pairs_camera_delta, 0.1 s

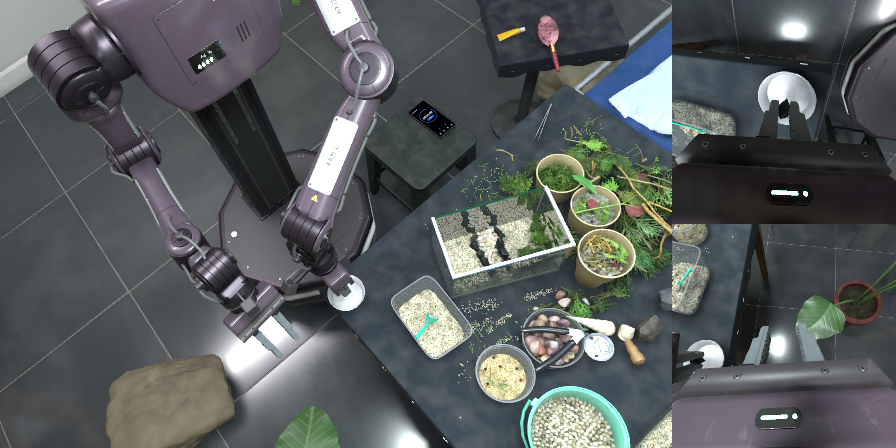R -101 235 1039, 57 73 38, -67 68 -29, 36. L 15 142 1172, 33 52 79, -56 -57 61, 13. Camera 1155, -16 -43 -89

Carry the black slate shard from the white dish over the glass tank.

R: position x=+5 y=-3 z=-1 rotation rx=-0.1 ry=-0.4 rz=-0.9 | L: position x=+8 y=-20 z=-33 rotation rx=-0.2 ry=-3.1 rz=-3.0 grip=-13
